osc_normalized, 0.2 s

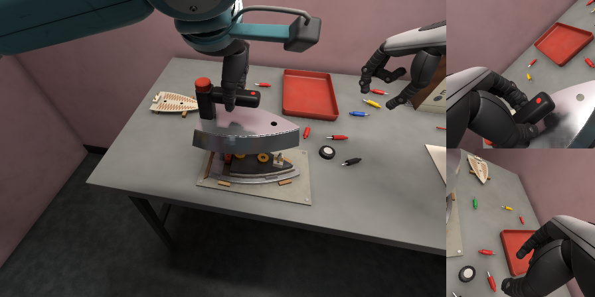R 499 -323 972, 0 0 -100, 91 42 0, 21, tips 14 22 124, 15 72 125, 6 43 74. L 495 -51 992, 0 0 -100, -96 29 0, 19, tips 16 -28 124, 25 -63 125, 11 -63 125. Base. Camera 212 -8 1206, 63 -7 -77, -10 -99 0

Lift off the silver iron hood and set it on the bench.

[0.000, 0.000, 0.000, 0.000, 0.000, 0.000, 0.56, 0.000, 0.000, 0.000, 0.000, 0.000, 0.000, 0.000, 0.000, 0.000, 0.059, 0.246, -0.067, 0.000, 0.000, 0.000, 0.91, 0.000, 0.000, 0.000, 0.000, 0.000, 0.000, 0.000, 0.000, 0.000, 0.000, 0.000, 0.000]
